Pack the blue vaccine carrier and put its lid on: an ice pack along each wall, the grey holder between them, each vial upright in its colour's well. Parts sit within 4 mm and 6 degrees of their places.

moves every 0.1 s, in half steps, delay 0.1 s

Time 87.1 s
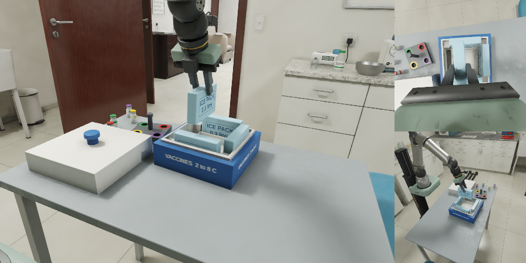C524 R501549422520591537589499454028e446458330

R452530551
R473546528
R490540510501500502500
R497522502
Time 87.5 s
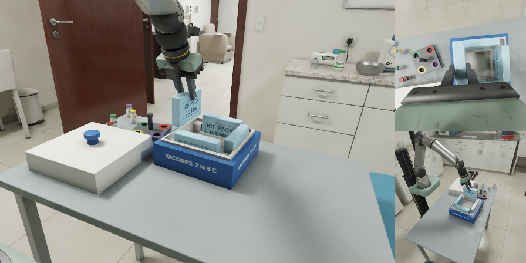C524 R492557432521591536588499452028e444461339

R500510500
R500506500
hold
hold
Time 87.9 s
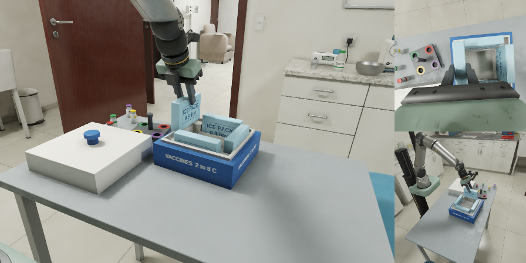C524 R492560432520591537588500452028e445462340

hold
R500518497499500498500
R500538497
R499548498
R499548498500502500500
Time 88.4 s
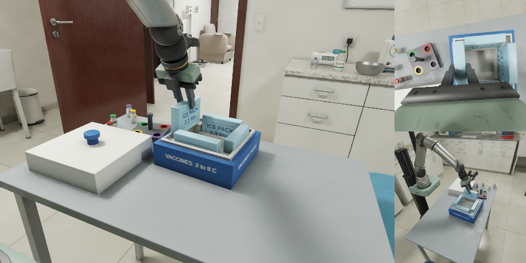C524 R492564432521591536588499452028e446463342

R500548500
R500546500
R500530500
R499516498
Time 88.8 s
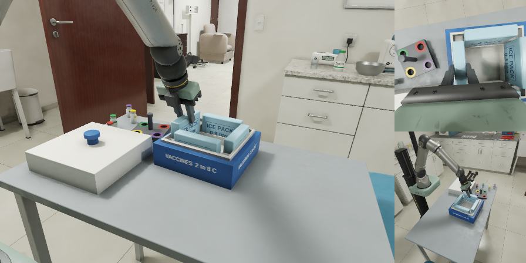C524 R492575432521591536587499451028e448466347

R499506498
hold
hold
R500502500500500500516
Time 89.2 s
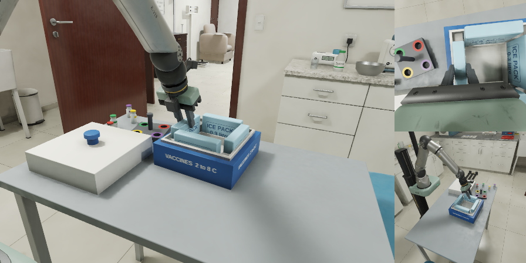C524 R492577432521591536587499451028e449467348

hold
hold
hold
R500488500
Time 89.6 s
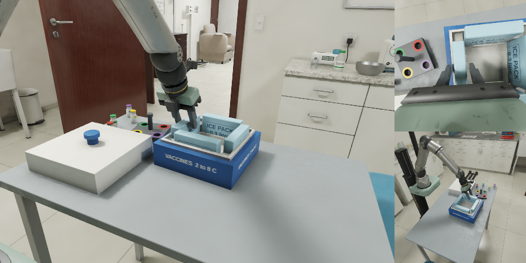C524 R492578432521591536587499451044e449467348

R498466501
R484452511500498500500
R463448531
R444466549502496499503
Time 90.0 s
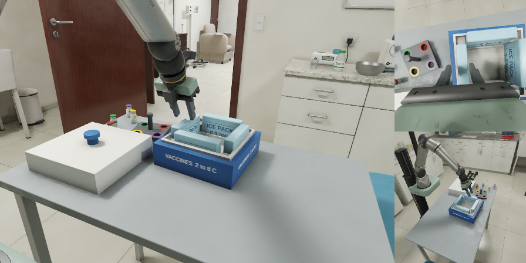C524 R489570434521591536588499452044e447465346

R431498558502496499500
R424522563500496500500
R423530564500496500500
R429528559502496499500
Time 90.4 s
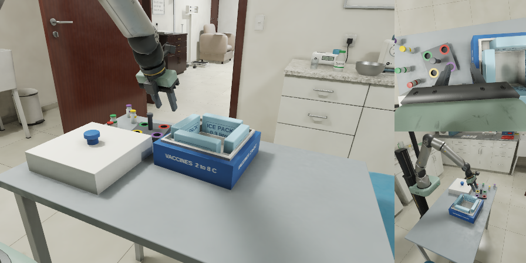C524 R474570447520591537589499455047e440466352

R436524555503496500500
R449518543
R466514529502498499500
R480508517
